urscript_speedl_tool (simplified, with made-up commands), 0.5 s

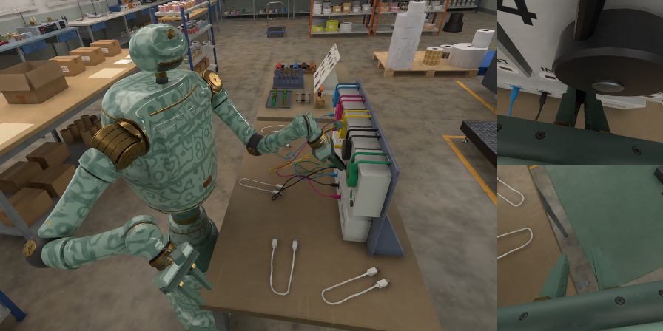R -146 652 377, 61 75 -27, -39 -1 -92, 32. L 299 605 818, 65 75 -11, -18 1 -98, 13. Base. Camera 1674, -3 58 81, 100 5 0

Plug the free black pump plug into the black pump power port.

right: speedl(in_tool([0.000, 0.000, 0.000, 0.00, 0.00, 0.00]), a=5)
right: rq_move(181)
left: speedl(in_tool([-0.002, 0.001, -0.001, 0.00, 0.00, 0.00]), a=5)
left: rq_move(181)
set_base([0.000, 0.000, 0.000])
